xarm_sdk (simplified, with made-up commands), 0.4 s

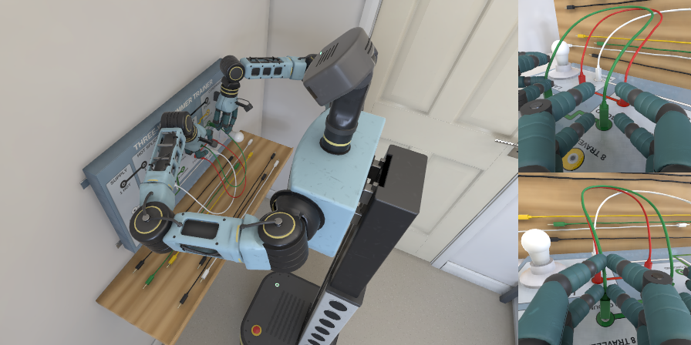R 469 -212 290, 7 17 -98, -2 98 17, 0, tips 19 -4 133, 19 8 133, -19 9 133, -19 -8 133. L 485 -95 290, 6 -55 -83, 1 83 -56, 19, tips 19 18 131, 19 -17 131, -19 -18 131, -19 18 131. Base. Camera 2 545 1016, 26 -62 -74, -90 -43 5
right.set_servo_cartesian([469.4, -212.2, 290.4, 170.1, 4.3, -179.6])
right.set_gripper_position(0)
right.move_thumb(18.7, -4.2, 132.8)
right.move_index(18.6, 8.2, 133.3)
right.move_middle(-18.6, 9.2, 133.2)
right.move_ring(-18.6, -8.3, 133.0)
left.set_servo_cartesian([485.2, -95.0, 290.2, -146.2, 3.2, -178.3])
left.set_gripper_position(142)
left.move_thumb(18.9, 17.6, 131.3)
left.move_index(18.6, -17.3, 131.1)
left.move_middle(-18.6, -18.0, 131.1)
left.move_ring(-18.6, 18.0, 131.0)
base.move(0.0, 0.0, 0.0)

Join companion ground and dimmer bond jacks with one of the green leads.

right.set_servo_cartesian([476.8, -211.8, 289.5, 170.1, 4.2, -179.6])
right.move_thumb(18.8, 31.4, 104.5)
right.move_index(18.6, -38.6, 88.7)
right.move_middle(-18.6, -40.6, 87.0)
right.move_ring(-18.6, 39.3, 87.8)
left.set_servo_cartesian([485.1, -95.0, 290.3, -146.2, 3.2, -178.3])
left.move_thumb(18.9, 18.2, 131.5)
left.move_index(18.6, -17.4, 131.1)
left.move_middle(-18.6, -18.2, 131.6)
left.move_ring(-18.6, 18.2, 130.8)
base.move(-0.1, 0.0, 0.0)
